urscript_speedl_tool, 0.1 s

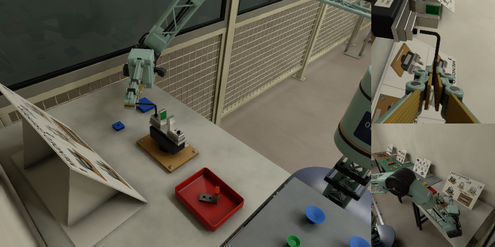R -149 487 673, -5 0 -100, 0 -100 0, 4. Camera 635, 2 64 76, 100 -3 0

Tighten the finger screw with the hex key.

speedl(in_tool([0.004, -0.008, -0.008, 0.00, 0.00, 0.00]), a=5)
rq_move(255)
